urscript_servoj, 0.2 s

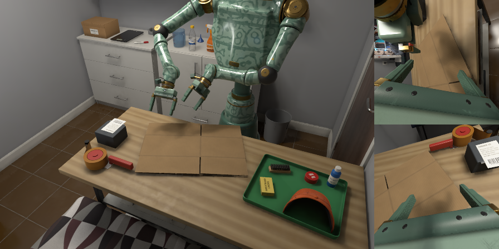R joints 53 44 -92 92 20 -45 90, 527 -211 141, 69 16 -70, 20 -98 -2, 110. L joints 39 1 -91 86 16 -87 17, 400 -113 152, 71 -21 -67, -65 17 -74, 110. Torso joints 500. Base. Camera 1391 598 919, -65 -48 -60, -58 81 -2
servoj([0.9297, 0.7729, -1.6063, 1.6123, 0.3536, -0.7936, 1.5705]) # right
rq_move(0) # right
servoj([0.6890, 0.0095, -1.5820, 1.5019, 0.2793, -1.5240, 0.2941]) # left
rq_move(0) # left
set_torso([0.500])
set_base([0.000, 0.000, 0.0000])

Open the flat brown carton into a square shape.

servoj([0.9298, 0.7732, -1.6066, 1.6109, 0.3532, -0.7909, 1.5697]) # right
servoj([0.6894, 0.0077, -1.5819, 1.4992, 0.2798, -1.5239, 0.2936]) # left
set_base([-0.014, -0.035, 0.0948])
